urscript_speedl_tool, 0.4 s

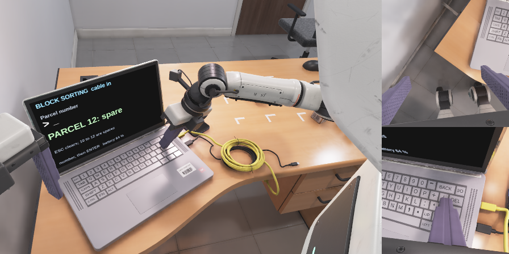R -16 577 531, -38 92 8, 70 23 67, 0. L -218 403 188, 0 100 0, 51 0 86, 128. Camera 1360, 7 69 72, 99 -10 0

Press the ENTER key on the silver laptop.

speedl(in_tool([0.008, -0.007, -0.025, 0.00, 0.00, 0.00]), a=5) # right
rq_move(255) # right
speedl(in_tool([0.000, 0.000, 0.000, 0.00, 0.00, 0.00]), a=5) # left
rq_move(0) # left
